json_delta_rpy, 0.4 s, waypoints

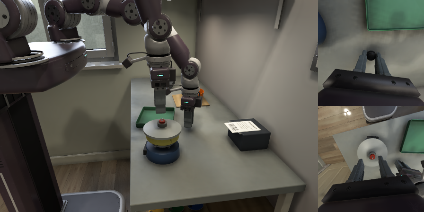R 406 -156 183, 0 0 -100, 0 100 0, 43. L 534 -5 33, 0 0 -100, 42 91 0, 27. Base. Camera 362 -721 437, 7 91 -41, 100 -8 -2

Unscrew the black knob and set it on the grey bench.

{"right": {"position": {"x": -0.1, "y": -0.2, "z": 0.1}}, "left": {"position": {"x": 1.6, "y": 0.8, "z": -17.5}, "rotation": {"roll": 0.1, "pitch": -0.6, "yaw": 1.0}, "grip": 0.01}}
